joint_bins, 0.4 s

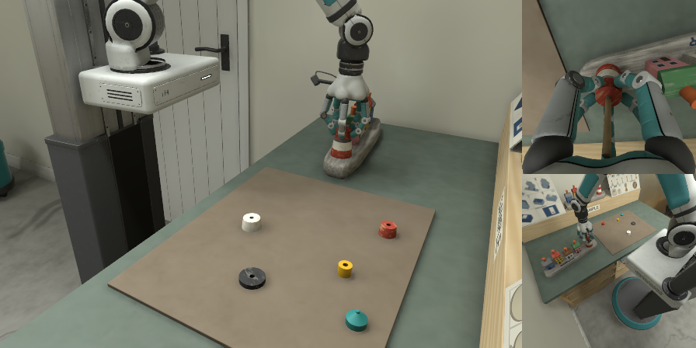R joints -24 34 105 0 41 0, 537 209 931, -1 -1 -100, 92 40 -2, 37, tips 0 -25 147, 25 -8 147, 15 21 146, -17 22 146, -26 -9 147. Torso joints 729. Base. Camera 742 -788 1292, -36 82 -44, 91 41 1

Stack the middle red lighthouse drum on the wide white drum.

128 131 127 128 125 128 35 128 126 129 132 128 129 130 131 130 126 130 129 124 128 130 128 128 128 128
